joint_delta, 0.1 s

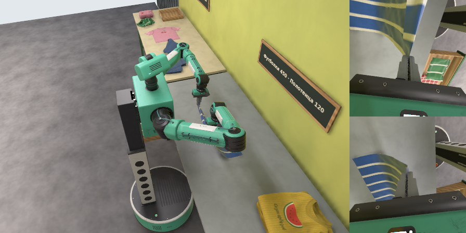R joints 108 44 -114 131 -78 75 -9, 390 -165 1092, -16 -1 -99, -99 0 16, 3. L joints 96 44 -100 130 98 -83 -5, 391 148 1094, -15 -1 -99, -99 -1 15, 3. Torso joints 760. Base. Camera -40 -1236 2297, 13 73 -68, 97 -23 -6

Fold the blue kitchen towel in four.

R476500486519478486520497 L476500486523474515522497
